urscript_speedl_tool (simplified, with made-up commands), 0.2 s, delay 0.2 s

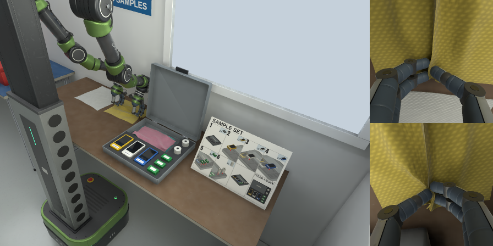R -230 966 1382, 1 100 2, 59 -2 81, 0, tips 0 -7 143, 12 7 144, -12 10 145. L -386 966 1492, 1 100 1, -59 2 -81, 0, tips 0 7 142, 12 -11 145, -12 -9 145. Base. Camera 982, 5 59 81, 100 -9 0

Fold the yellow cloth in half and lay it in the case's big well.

right: speedl(in_tool([0.002, 0.000, -0.065, -0.11, 0.01, 0.00]), a=5)
right: rq_move(255)
right: set_thumb([0.000, 0.000, 0.000])
right: set_index([0.000, -0.008, 0.000])
right: set_middle([0.000, 0.000, 0.000])
left: speedl(in_tool([-0.002, 0.001, -0.066, 0.13, 0.01, 0.00]), a=5)
left: rq_move(255)
left: set_thumb([0.000, 0.000, 0.000])
left: set_index([0.000, 0.000, 0.000])
left: set_middle([0.000, 0.000, 0.000])
set_base([0.000, 0.000, 0.00])
